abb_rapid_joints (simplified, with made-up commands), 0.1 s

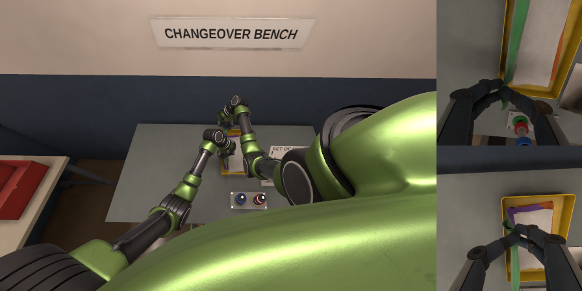R joints 13 19 81 39 -93 101, 592 -272 155, 0 -1 -100, -34 -94 1, 0, tips 0 8 139, 12 17 146, -12 18 145. L joints -46 18 82 36 -81 116, 400 -203 155, -1 -1 -100, -34 -94 1, 0, tips 0 -6 140, 12 -18 144, -12 -18 145. Torso joints 814. Base. Head -22 62. Camera 94 -26 951, 43 -17 -88, -37 -93 0
T_ROB_R: MoveAbsJ [13.3,18.5,80.6,39.3,-92.8,100.9], v10, fine, tool0;
T_ROB_R: g_MoveTo 0.0;
T_ROB_R: Set_thumb [0.0,7.6,138.9];
T_ROB_R: Set_index [11.5,17.0,145.8];
T_ROB_R: Set_middle [-11.5,17.6,144.5];
T_ROB_L: MoveAbsJ [-45.9,17.6,81.8,36.3,-81.1,116.1], v10, fine, tool0;
T_ROB_L: g_MoveTo 0.0;
T_ROB_L: Set_thumb [0.0,-5.6,139.7];
T_ROB_L: Set_index [11.5,-18.0,144.4];
T_ROB_L: Set_middle [-11.5,-17.8,144.6];
Set_torso [814.2];
Set_base [0.0,0.0,0.0];
Set_head [-21.9,62.1];

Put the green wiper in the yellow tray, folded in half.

T_ROB_R: MoveAbsJ [14.3,18.4,78.9,37.4,-92.4,98.9], v100, fine, tool0;
T_ROB_R: Set_thumb [0.0,22.3,128.4];
T_ROB_R: Set_index [11.5,-5.4,136.2];
T_ROB_R: Set_middle [-11.5,3.4,138.5];
T_ROB_L: MoveAbsJ [-47.0,17.9,78.7,37.8,-77.2,114.7], v150, fine, tool0;
T_ROB_L: Set_thumb [0.0,-22.2,128.0];
T_ROB_L: Set_index [11.5,-0.6,137.6];
T_ROB_L: Set_middle [-11.5,-0.9,137.7];
